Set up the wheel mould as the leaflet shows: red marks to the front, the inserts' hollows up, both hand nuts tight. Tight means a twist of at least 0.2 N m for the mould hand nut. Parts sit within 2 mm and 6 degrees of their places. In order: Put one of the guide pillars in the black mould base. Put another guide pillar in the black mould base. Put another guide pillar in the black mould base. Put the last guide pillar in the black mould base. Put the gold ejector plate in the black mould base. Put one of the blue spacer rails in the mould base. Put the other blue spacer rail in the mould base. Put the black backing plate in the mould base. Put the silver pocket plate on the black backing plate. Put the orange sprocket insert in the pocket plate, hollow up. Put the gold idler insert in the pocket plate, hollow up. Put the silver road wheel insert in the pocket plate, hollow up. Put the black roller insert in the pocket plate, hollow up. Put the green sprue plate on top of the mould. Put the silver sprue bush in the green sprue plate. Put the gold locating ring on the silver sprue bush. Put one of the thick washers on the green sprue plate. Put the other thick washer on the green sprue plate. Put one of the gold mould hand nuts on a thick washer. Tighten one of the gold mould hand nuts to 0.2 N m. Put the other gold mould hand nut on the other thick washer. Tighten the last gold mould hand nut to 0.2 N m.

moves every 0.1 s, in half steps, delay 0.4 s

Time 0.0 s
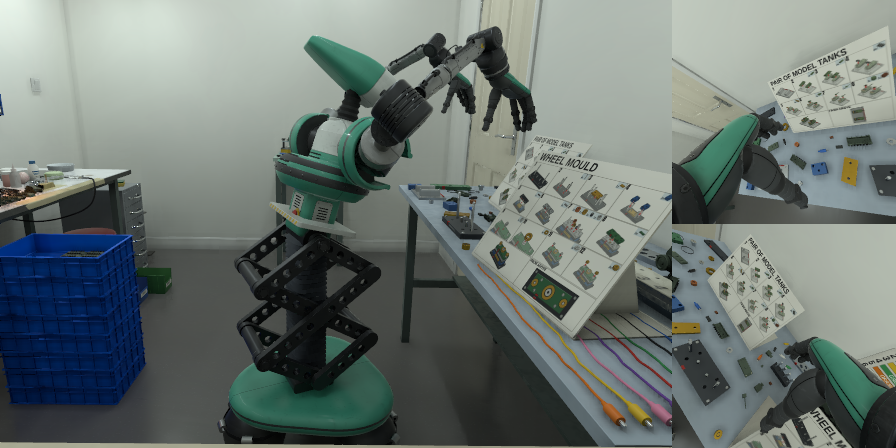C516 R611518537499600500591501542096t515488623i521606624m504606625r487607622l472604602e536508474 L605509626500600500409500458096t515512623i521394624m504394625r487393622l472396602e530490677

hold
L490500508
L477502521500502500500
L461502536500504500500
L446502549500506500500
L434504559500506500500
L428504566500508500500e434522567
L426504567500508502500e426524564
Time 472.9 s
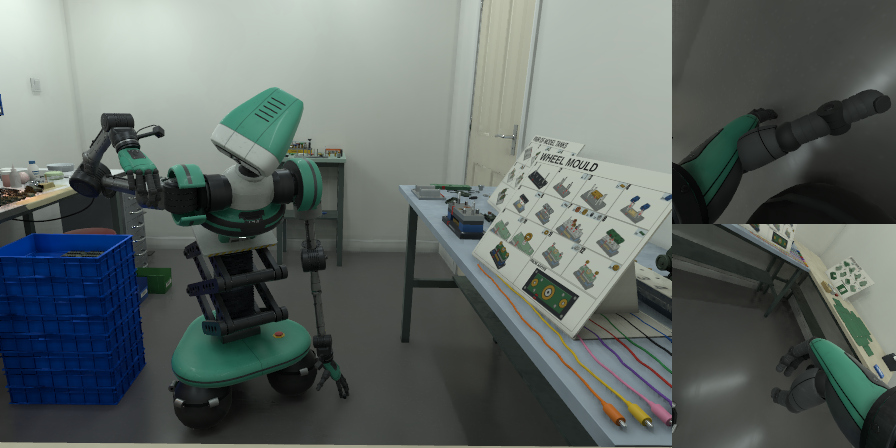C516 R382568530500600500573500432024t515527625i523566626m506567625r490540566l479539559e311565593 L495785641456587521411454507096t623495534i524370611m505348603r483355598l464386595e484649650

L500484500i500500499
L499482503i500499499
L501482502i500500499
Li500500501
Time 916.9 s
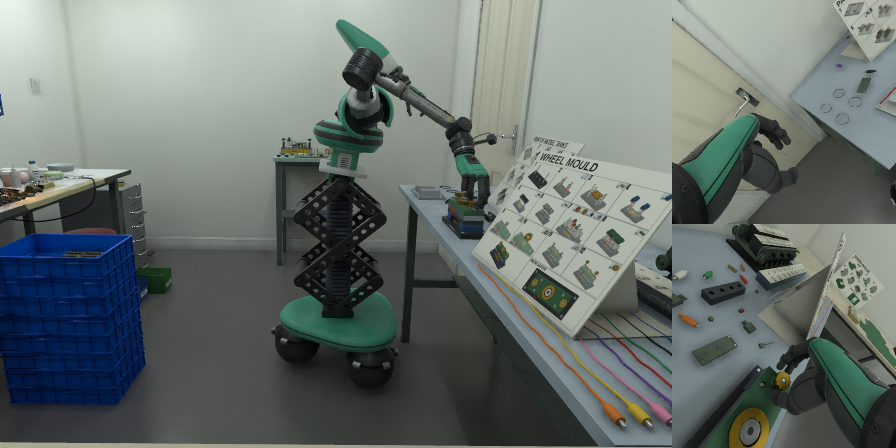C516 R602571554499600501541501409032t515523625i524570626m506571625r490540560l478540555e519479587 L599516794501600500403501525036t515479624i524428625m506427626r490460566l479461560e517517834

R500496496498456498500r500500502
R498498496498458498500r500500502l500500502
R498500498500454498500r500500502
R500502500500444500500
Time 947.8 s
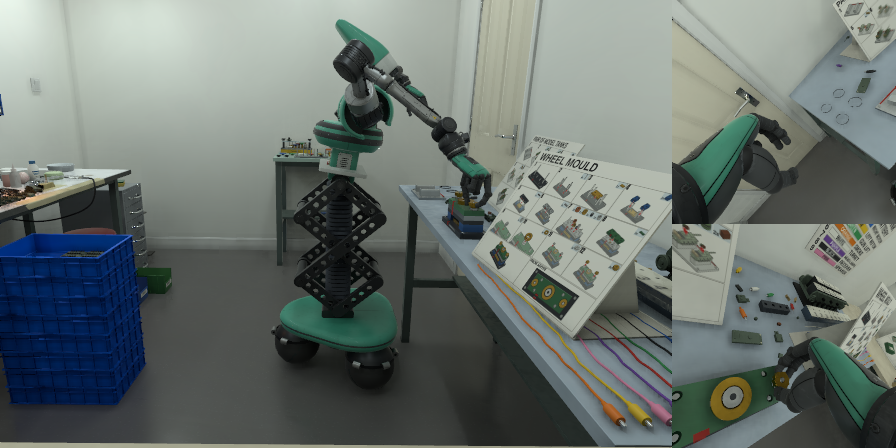C516 R602571554499600501574501433017t513531624i525562625m504562624r490543556l478542551e516475590 L599516794501600500403501525036t515479624i524428625m506427626r490460566l479461560e517517834

Rt501499500i499501500m500503500
Rt501499499i500502500m500503499
Rt503492500i500510500m500508500r500498504l500498503
Rt504492499i499509500m501506500l500499503
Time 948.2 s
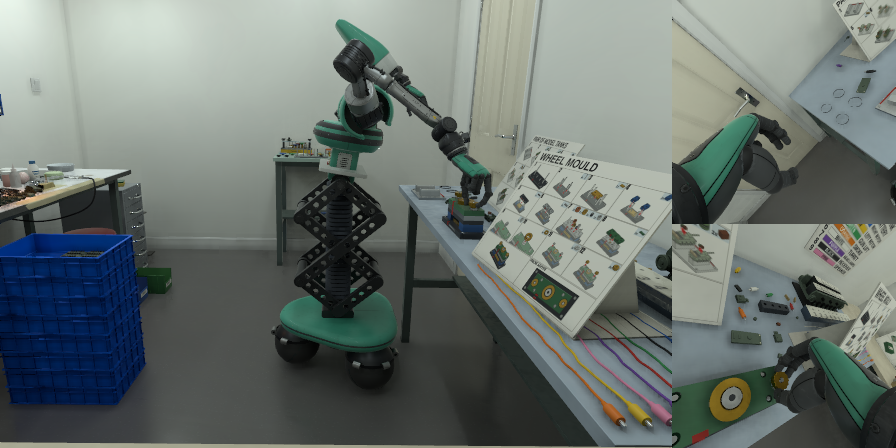C516 R602571554499600501574501433022t511527624i526563624m505565625r490543556l478542551e516475590 L599516794501600500403501525036t515479624i524428625m506427626r490460566l479461560e517517834

Rt503495501i499506501m501503501r500498507l500499503
Ri499501501r500500504l501498504
Rt501502500r500500504
Rr500500502l501499503
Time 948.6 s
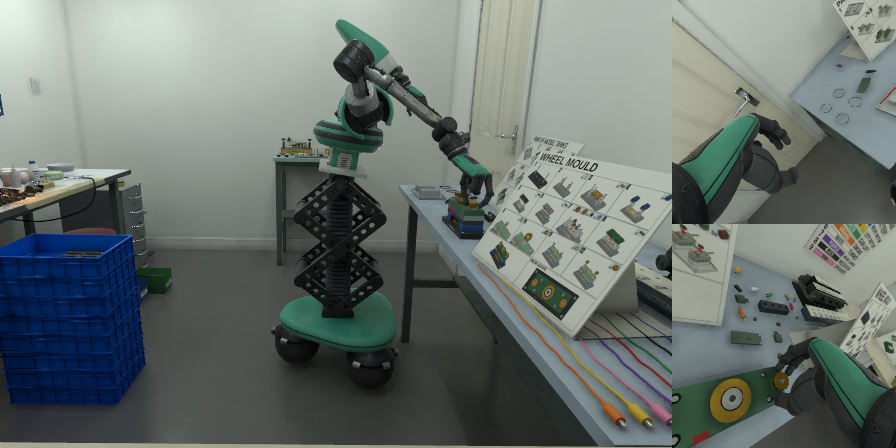C516 R602571554499600501574501432035t513521624i525571625m505572625r490542558l478541553e516475590 L599516794501600500403501525036t515479624i524428625m506427626r490460566l479461560e517517834

Rt500501500m500501500r500500502
Rr500500502l500500502
hold
R500490500t500495500i499506500m500505500r500499501l500500502
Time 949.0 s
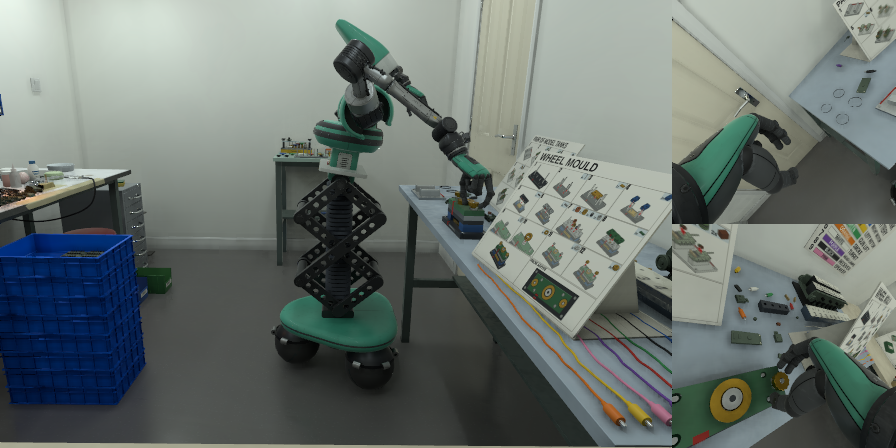C516 R602571554499600501574501432036t515521624i524572626m506572625r490541564l479539558e516475590 L599516794501600500403501525036t515479624i524428625m506427626r490460566l479461560e517517834

R500472500t500493500i499507500m500507500r500499501
R500454508500498500500i500506500
R500442518500492500500
R497438538500484500500
R496440562500474500500
R496442578500466500500e444506519
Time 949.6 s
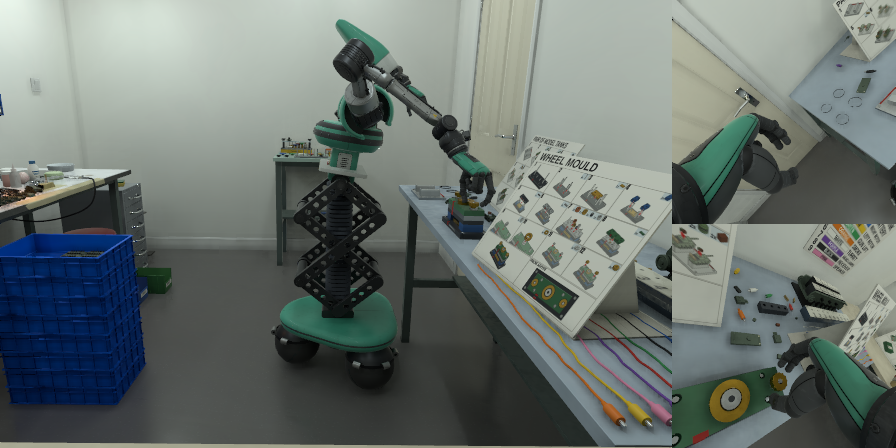C516 R602567554499600501574501432047t515516625i523578626m506578625r490540566l478539560e514472592 L599516794501600500403501525036t515479624i524428625m506427626r490460566l479461560e517517834

R498442584500462500500e432540502
R498444584500462500500e438550496
R498444582500462500500e452550495
R498444584502464500500e464550491
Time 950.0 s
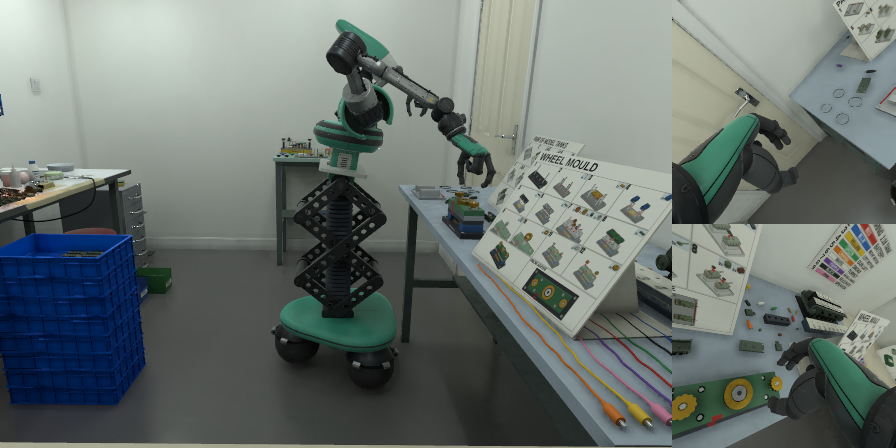C516 R602555564499600500583500444050t515514625i524579626m506580625r490540566l478539560e505469597 L599516794501600500403501525036t515479624i524428625m506427626r490460566l479461560e517517834

R498444586502464500500e476540491
R498444584500462502500
R498442584500462502500
R498442584502462500500
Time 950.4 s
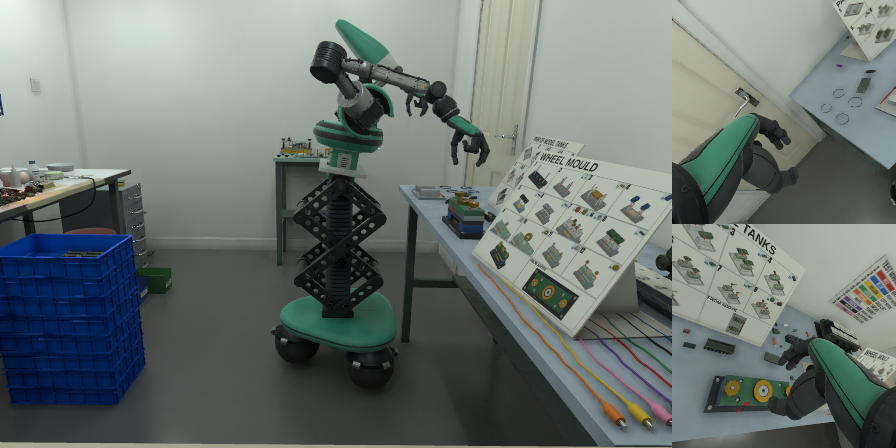C516 R602542582500600499595500468050t515514625i524579626m506580625r490540566l478539560e494479597 L599516794501600500403501525036t515479624i524428625m506427626r490460566l479461560e517517834

R500444584502462500500
R500446578502464500500
R498452572502468500500
R499460558502474500500
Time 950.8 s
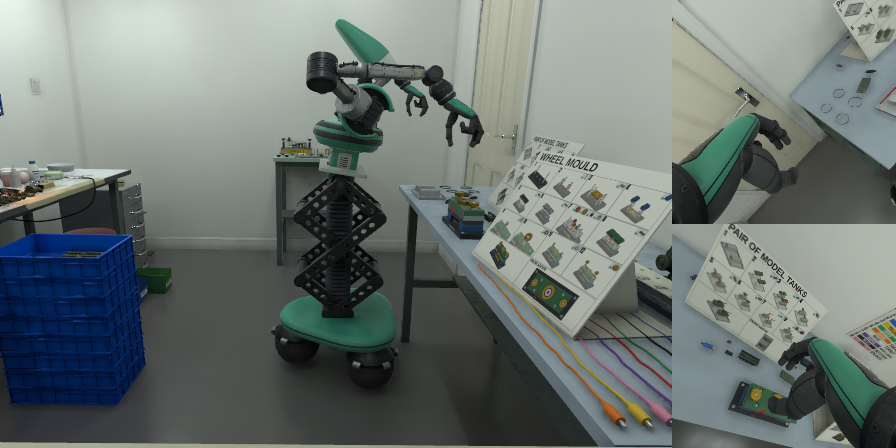C516 R601530600500600499600500495050t515514625i524579626m506580625r490540566l478539560e493484595 L599516794501600500403501525036t515479624i524428625m506427626r490460566l479461560e517517834

R499470544502482502500
R499482526502488502500
hold
R502498502
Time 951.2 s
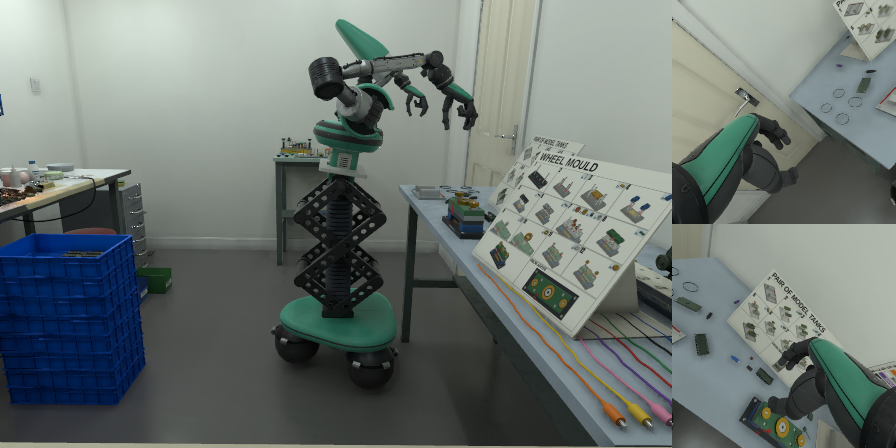C516 R601519616501600499598499520050t515514625i524579626m506580625r490540566l478539560e498488590 L599516794501600500403501525036t515479624i524428625m506427626r490460566l479461560e517517834

hold
hold
hold
hold
